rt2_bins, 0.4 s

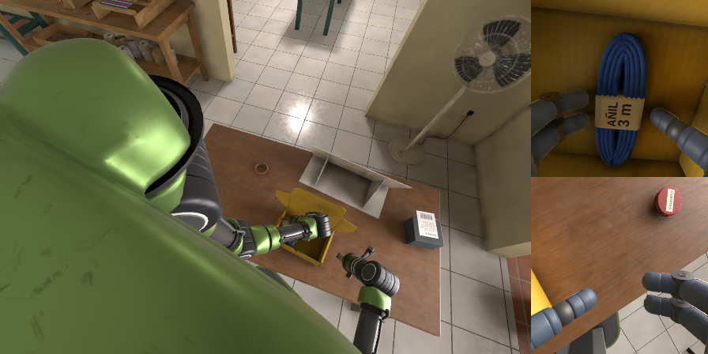R 383 -130 910, 22 -25 -94, -1 -97 25, 40, tips 0 -29 129, 12 27 130, -12 28 130. L 365 137 796, 0 0 -100, -29 96 0, 57, tips 0 38 138, 12 -36 139, -12 -36 139. Base. Camera 79 45 1810, 35 34 -88, 70 -72 0

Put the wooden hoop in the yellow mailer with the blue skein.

0 128 128 128 128 128 128 174 128 128 128 128 128 128 128 128 128 122 126 185 127 122 128 137 128 128 128 128 127 128 128 127 127 128 128 128
